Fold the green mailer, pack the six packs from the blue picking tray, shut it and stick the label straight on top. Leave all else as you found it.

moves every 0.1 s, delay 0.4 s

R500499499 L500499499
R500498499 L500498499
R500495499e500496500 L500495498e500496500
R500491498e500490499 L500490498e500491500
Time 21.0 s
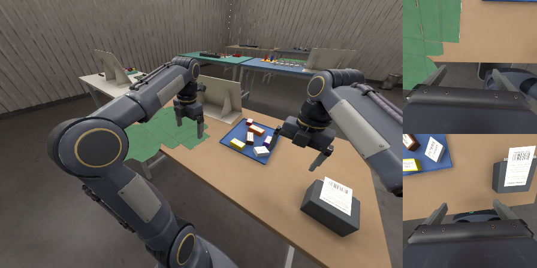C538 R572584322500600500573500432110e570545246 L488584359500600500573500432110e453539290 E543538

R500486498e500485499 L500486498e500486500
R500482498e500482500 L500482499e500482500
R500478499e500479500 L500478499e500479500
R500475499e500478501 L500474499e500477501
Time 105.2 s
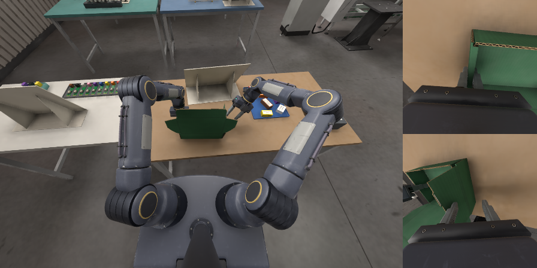C560 R543666372450584477587548489058e595582319 L467686372501597474600500501009e449577331 E500560

R486521502
R490524504500500497497e490519512
R495522503500496485500
R498518500501493473497
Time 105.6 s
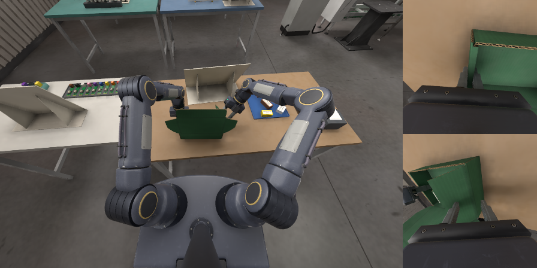C560 R533669372451584477587548488051e590583322 L467686372500597474600500501009e449577331 E500560

R498515498501491465500
R500515497501491464500
R504515497501492470500
R508516497501494476496
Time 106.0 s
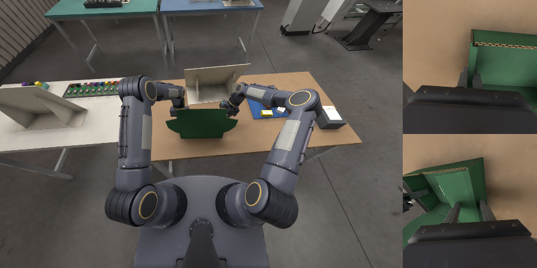C560 R528677374457587475590542490048e585588327 L467686372500597474600500501009e449577331 E500560

R512513498500495481500
R511512499500495483490
R509507499500497489500
R507505499500499495490
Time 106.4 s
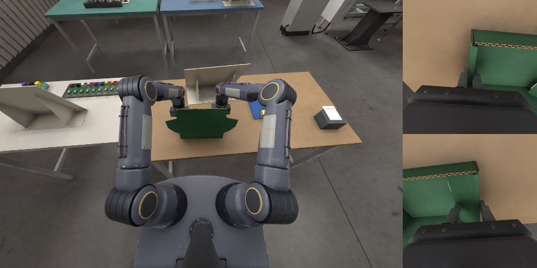C560 R528683373502597474600498502045e562583332 L467686372501597474600500501009e450577331 E500560

R508505499
R508505498500499496490
R507505498500499496500
R506505498500500497490
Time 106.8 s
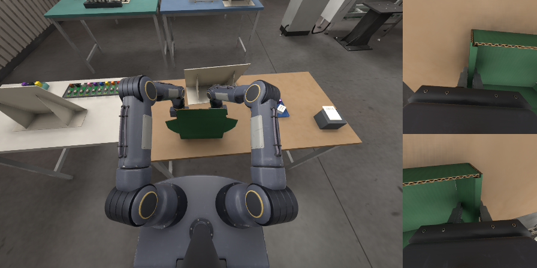C560 R532686373523594475597478507036e552585334 L467686372501597474600500502009e450577331 E500560

R506505498500500497490
R506505498501500496490
R505505498501499495490
R504505497500499496500
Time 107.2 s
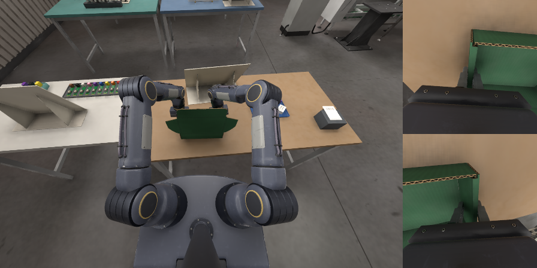C560 R532686374522594475598479507028e553585334 L467686372501597474600500502009e450577331 E500560

R505505497500498493500
R506505497500497490497
R506505497500497488500
R506505497500497488500
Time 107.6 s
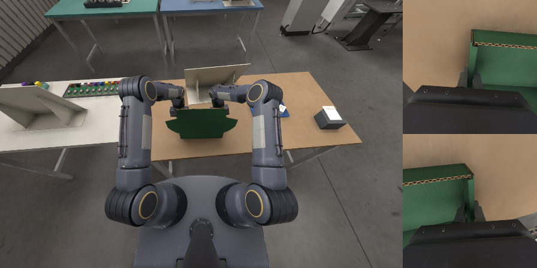C560 R534685374522594475598479507018e554584334 L467686372501597474600500502009e450577331 E500560

R506505497500497490500
R506505497499497492518 L501498500500501500521
hold
hold
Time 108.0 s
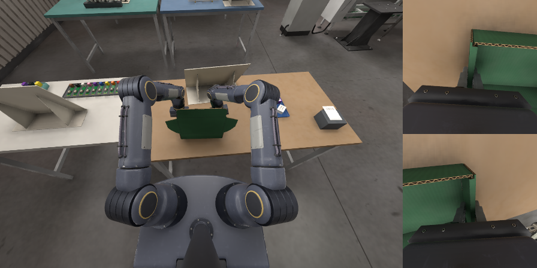C560 R534686374527593476596474508020e551584334 L467686372501597474600500502009e449577331 E500560

L499499498
hold
hold
R499497500 L500497499
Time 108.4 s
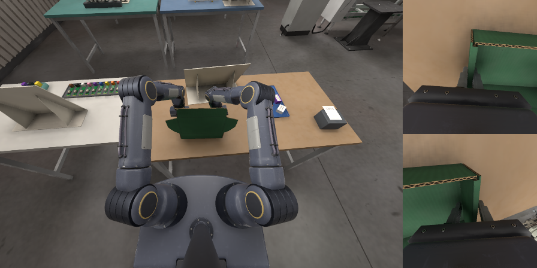C560 R535687373534591476594468510039e548586334 L467686372500597474600500501009e450577331 E500560

R495486503 L500486502
R490474506 L500472506
R487466507 L500464509
R487466507500500501461e498491496 L500464508500500500470
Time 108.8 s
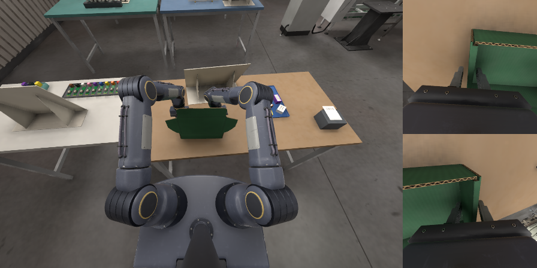C560 R535687373536590476593466510039e547586334 L467686372500597474600500501030e449577331 E500560

R493472502500502508500 L500473503
R501481496500504515500 L501485496
R507488492500506519500 L502493492
R506492492500505519500 L502497492
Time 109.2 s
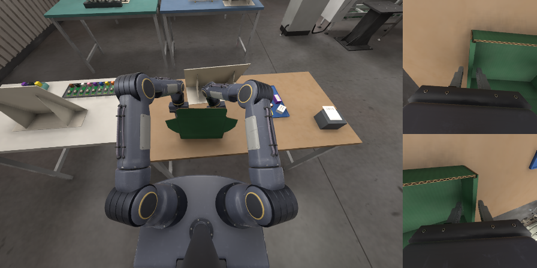C560 R532678375536590476593466511039e545583333 L467676374501597474600500501030e449573329 E500560

R504496493500505516500 L501500494
R502501495500503512500 L501504495
R501508497500502507500 L500510497
R501512498 L499513498
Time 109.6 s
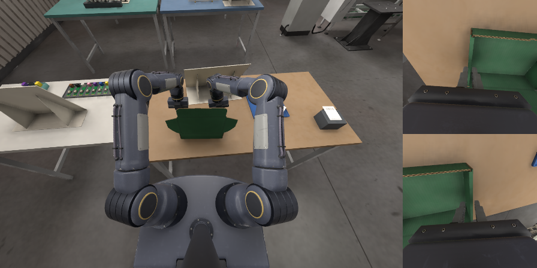C560 R531670375519595475598482506015e555576330 L468669374501597474600500501002e449569326 E500560

R500514498 L499513499
R500512499 L500511499
R500509500 L500509499
R500509500 L500510499
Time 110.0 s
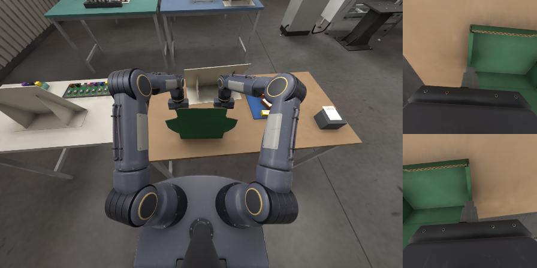C560 R532670373501597475600500501000e565575328 L468671372500596474600500501000e449568326 E500560

L500511499
R501509499
L499510499
hold
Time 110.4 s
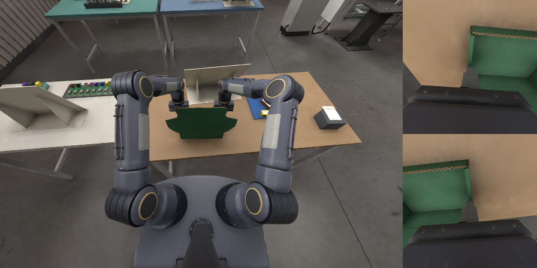C560 R532674374500597475600500501000e565577330 L468674373501597474600500501000e449571328 E500560

hold
R500497500500500502510 L500498500501499497510
R499486501500501506532 L501487500501498494532
R496479502501503512500 L504480502502497488500
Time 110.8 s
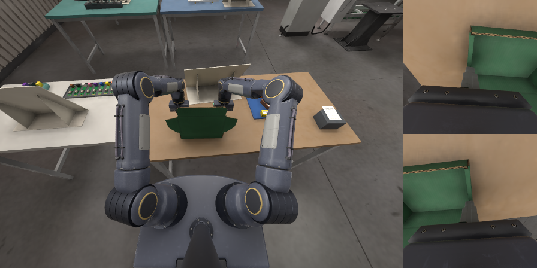C560 R532674375500597475600500501000e565578331 L468674374501597474600500501000e449571329 E500560

R495479502503504517540 L506479502503496483540
R494483505503505520540 L506483505504495480540
R493486507503505519540 L506486507503495481540
R495491505502503512500 L504491506502497487527
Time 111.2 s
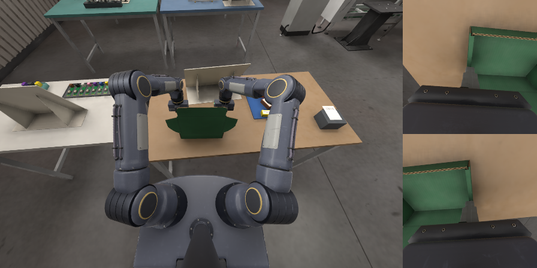C560 R532672374496597475600504500000e567576328 L468673373505597475600496502000e447569327 E500560

hold
R499499499500500501500
hold
hold
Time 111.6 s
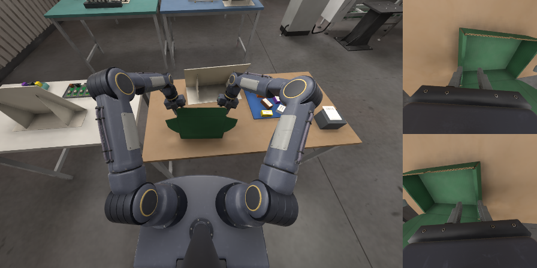C560 R529665376471593479596529495044e578576325 L471666375530593480595471508042e435567324 E500560

hold
R500500499 L500500499
R501501499 L501501498
hold
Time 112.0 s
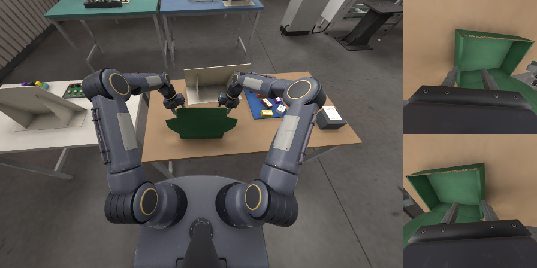C560 R529665377466592480594533494055e579576324 L471665376535592481594466508055e433567324 E500560

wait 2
R520494499e513502495 L496481499
R542490499500502500500 L489463499
R558487500499513498500 L473452500
R558487502497527496504 L457456500
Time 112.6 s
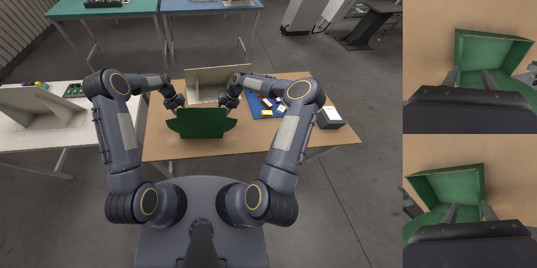C560 R529665377466592480594533494055e579576324 L471665376535592481594466508055e433567324 E500560

R556487507495540494500 L440466501
R554489511494548493507 L433476499
R552491517492552494500 L431479493500500501500
R549493521491551496503 L437477484502501503503
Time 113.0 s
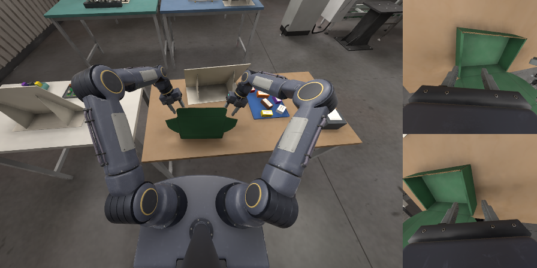C560 R543662377466592482594533487055e587574320 L466653376535592481594466508055e430562319 E500560

R548495527490553498500 L451474465504501506500
R544499530491552499504e501517511 L470474448505501509505
R543509529491553501500 L485473436505502510500
R539521524491550503500 L494474434505502510500
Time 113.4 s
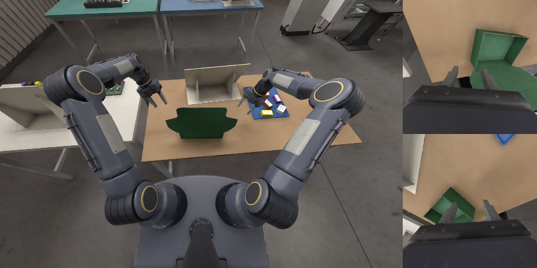C560 R565657382467594496569522431062e592568313 L441642376534592481594467508055e421559313 E500560

R532532517493541503500 L496475433506502510500
R522535509496529502500 L496475433506502510505
R512524503498516501500 L495475433505502510500
L496476434505501510500
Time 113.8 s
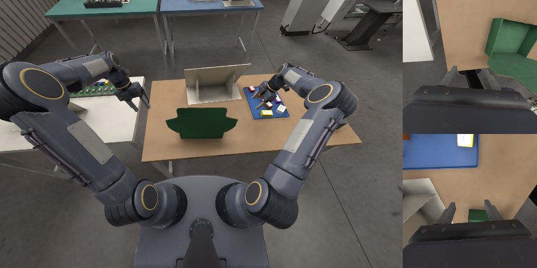C560 R584657394469595507503508400069e592574317 L426631357524596487597476505060e417544293 E500560

R500500499 L496479443504501508500
L497483454503501507500
L498490473
L500496489
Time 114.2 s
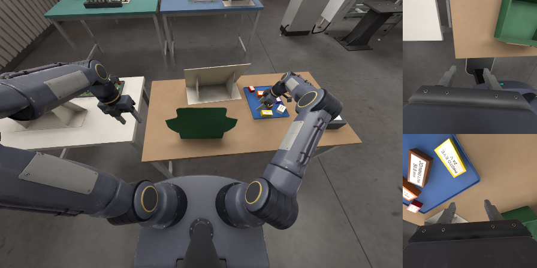C560 R594670399470594513459500409069e593584321 L424621330510599495600490501065e420532260 E500560

hold
hold
hold
hold
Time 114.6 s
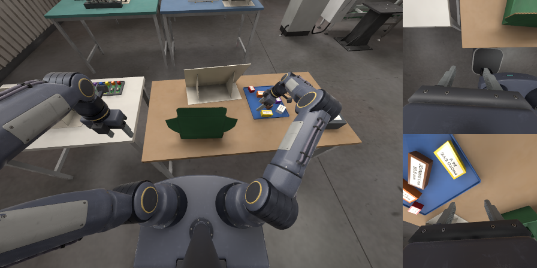C560 R595670399470594513459500409069e594584321 L423614312500600501600500499065e423533236 E500560

R499498499
hold
hold
hold
B500498501
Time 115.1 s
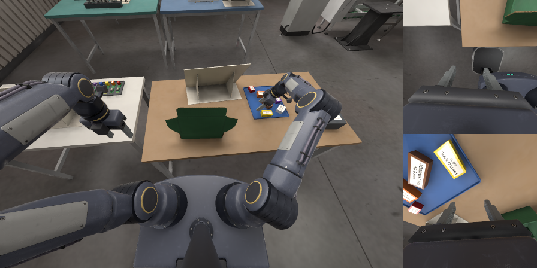C560 R595670399470594513459500409069e594584321 L423614311500600500600500499065e423533236 E500560

B501491505
B501481510
B502470516
B503460521
B504452525
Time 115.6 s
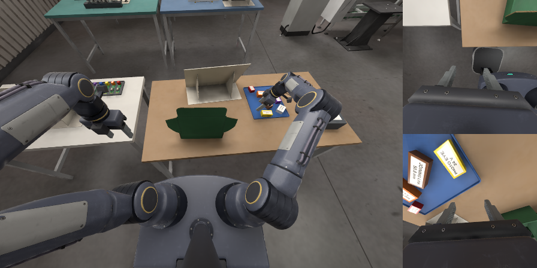C560 R595670399470595513459500409069e594584321 L423614311500600500600500499065e423533236 E500560

B505445529
B506440532
B506434535
B506430537
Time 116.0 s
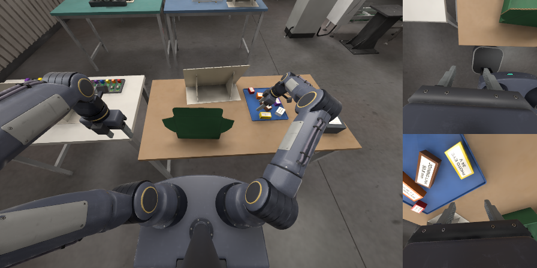C560 R595669399470595514459500409069e594584321 L423614312501600500600499499065e423533236 E500560

B506429538
B507428539
B507428538
B506434535
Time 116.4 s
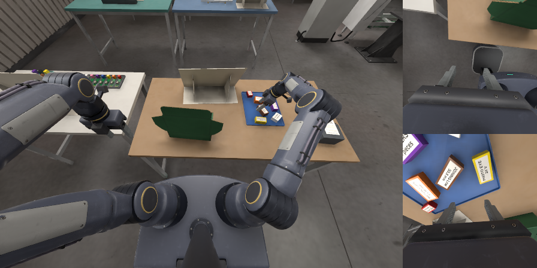C560 R595670399470595513459500409069e594584321 L423614312501600500600499499065e423533236 E500560

B505438533
B505444530
B504450526
B504458522
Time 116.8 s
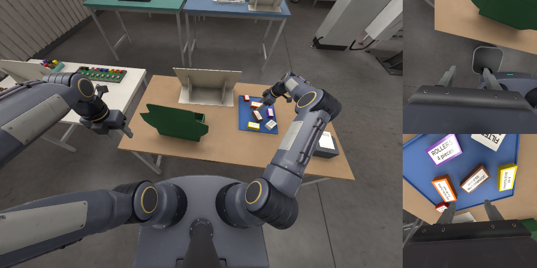C560 R594670399470594513459500409069e593584321 L423614312500600500600500499065e422533236 E500560

B503469517
B502478512
B500488506
hold
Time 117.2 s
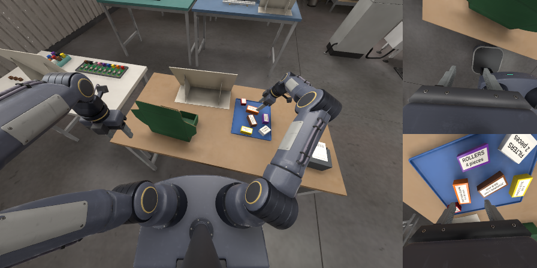C560 R594670399470594513459500409069e593584321 L423614312500600500600500499065e422533236 E500560

hold
hold
hold
hold
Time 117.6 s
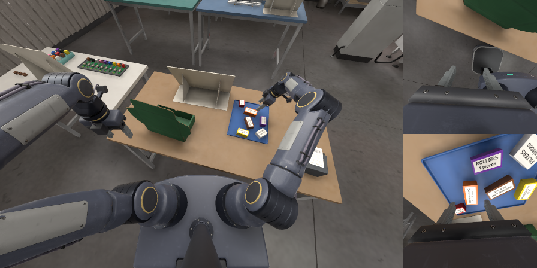C560 R594670399470594513459500409069e593584321 L422614311500600500600500499065e422533236 E500560

hold
hold
R498512499
R497526499
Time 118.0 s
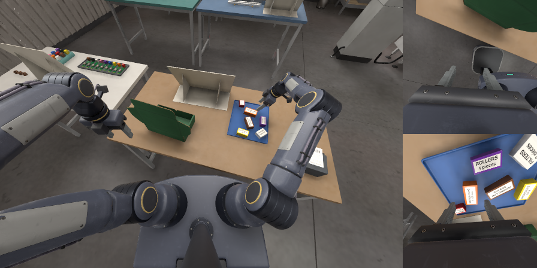C560 R594670399470594513459500409069e594584321 L423614311500600500600500499065e423533236 E500560

R497535498
R498534499
R498531498
R499527499
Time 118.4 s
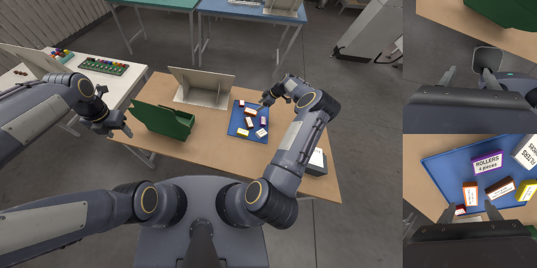C560 R594673399470595514459500409069e594584321 L423614311500600500600500499065e423533236 E500560

R500516499
hold
hold
R499499499500500500464
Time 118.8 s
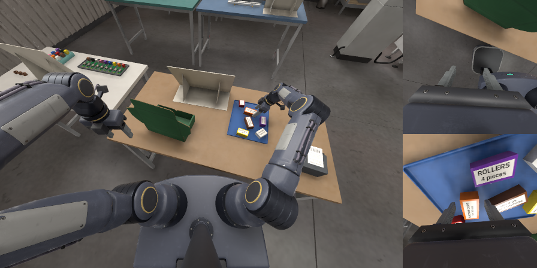C560 R593687399470594513459500409069e594593324 L423614311500600500600500499065e423533236 E500560

hold
hold
hold
hold
hold
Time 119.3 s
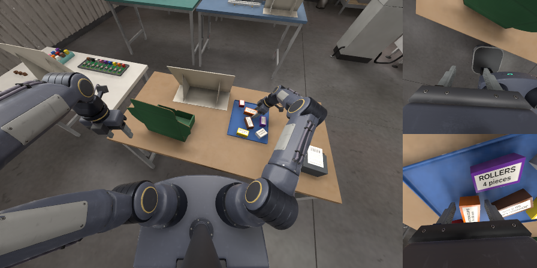C560 R593690399470594513459500409069e594596324 L423614311500600500600500499065e423533236 E500560

hold
hold
R500477499
R500454499500499500500
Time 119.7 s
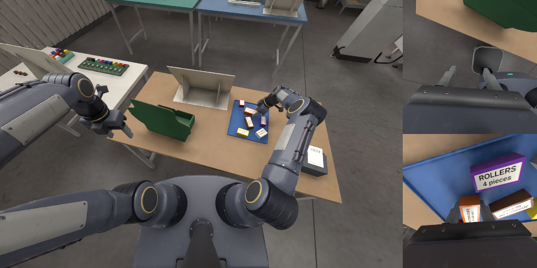C560 R593690399470594513459500409044e594596325 L423614311500600500600500499065e423533236 E500560

R497433498501492500500
R491429493500482500500
R473436484500473500500
R453452474500467500500
R438474466499464500500e487468490
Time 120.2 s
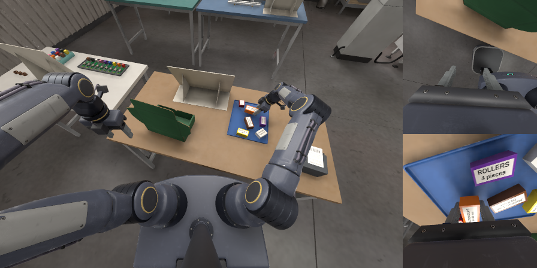C560 R593682399470594514459500409043e593590323 L423614311500600500600500499065e422533236 E500560

R431491463499464500500e486476493
R427501461499463500500
R427502460500463500500
R428501460500464500500
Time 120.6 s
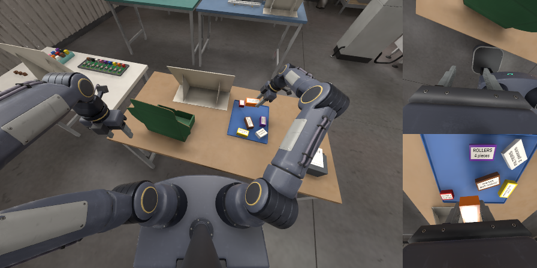C560 R583657393468595504492501400043e590574318 L423614311500600500600500499065e422533236 E500560

R430502462500465500500
R431502464499465500500
R429503466499465501500e468503513
R429504476500467501500e462510518
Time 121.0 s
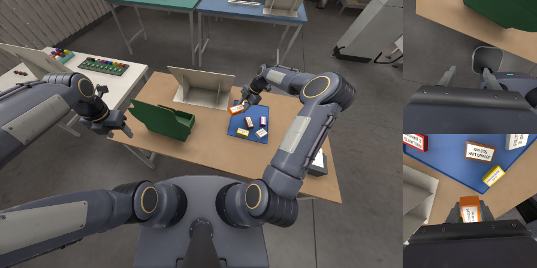C560 R554655378471595487543500409043e583565316 L423614311500600500600500499065e423533236 E500560

R425506487500471500500e453518522
R424507502500483500500
R424509514
R426510521
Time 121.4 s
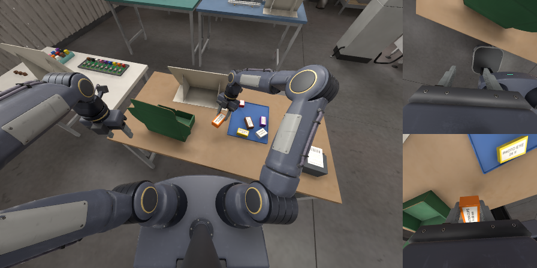C560 R526657363481595474581500441043e571562320 L423614312500600500600500499065e423533236 E500560

R431510522
R443508519
R455506515501500501500
R474503509
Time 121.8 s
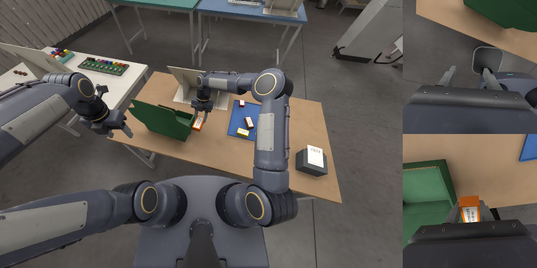C560 R495660363489594469594500466043e549572328 L423614312500600500600500499065e423533236 E500560

hold
hold
hold
hold
